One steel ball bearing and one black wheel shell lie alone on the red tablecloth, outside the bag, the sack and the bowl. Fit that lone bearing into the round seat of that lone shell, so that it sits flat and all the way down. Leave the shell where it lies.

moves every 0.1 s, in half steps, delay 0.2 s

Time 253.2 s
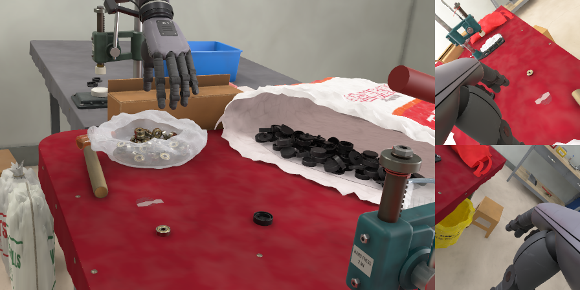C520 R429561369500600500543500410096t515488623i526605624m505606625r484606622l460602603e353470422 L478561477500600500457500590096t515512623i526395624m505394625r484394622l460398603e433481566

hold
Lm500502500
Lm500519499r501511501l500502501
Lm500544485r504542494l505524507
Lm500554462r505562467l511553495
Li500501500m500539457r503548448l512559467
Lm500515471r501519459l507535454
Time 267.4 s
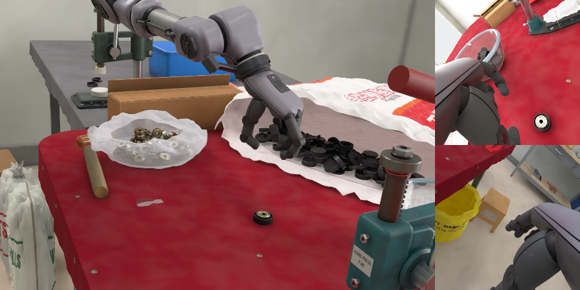C520 R429593369500600500543500410096t515488623i526605624m505606625r484606622l460602603e353502422 L530576447500600499418501557029t515484609i524423610m505456574r489460566l473462560e451522518

hold
hold
hold
hold
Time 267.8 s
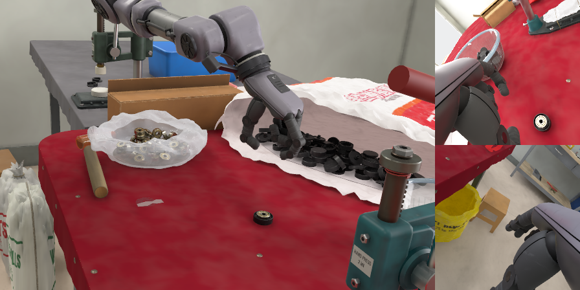C520 R429593369500600500543500410096t515488623i526605624m505606625r484606622l460602603e353502422 L530577447500600499418500557029t515484609i524423610m505456574r489460566l473462560e451522518

hold
hold
hold
hold
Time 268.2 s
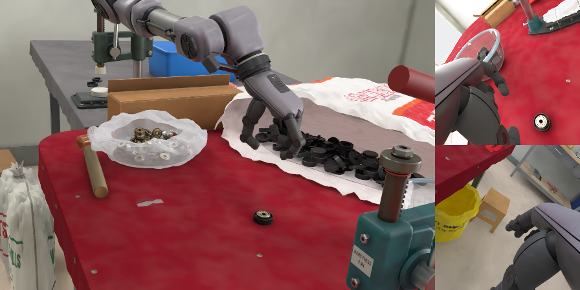C520 R429593369500600500543500410096t515488623i526605624m505606625r484606622l460602603e353502422 L530577447500600499418500557029t515484609i524423610m505456574r489460566l473462560e451522518

done
